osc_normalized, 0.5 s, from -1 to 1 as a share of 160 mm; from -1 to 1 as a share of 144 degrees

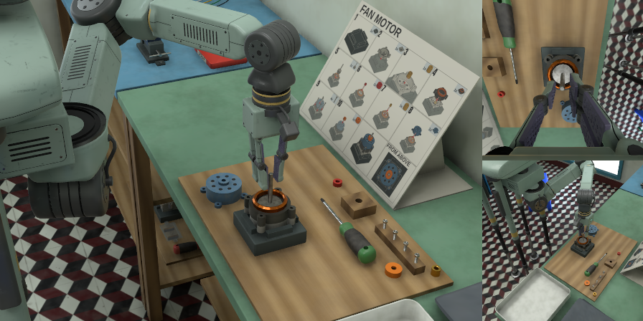R 570 6 142, 0 0 -100, -100 0 0, 22. Base. Camera 122 -944 864, 32 77 -55, 92 -38 0

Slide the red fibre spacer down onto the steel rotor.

[0.307, 0.133, 0.270, 0.001, 0.002, 0.000, 0.43, 0.000, 0.000, 0.000]
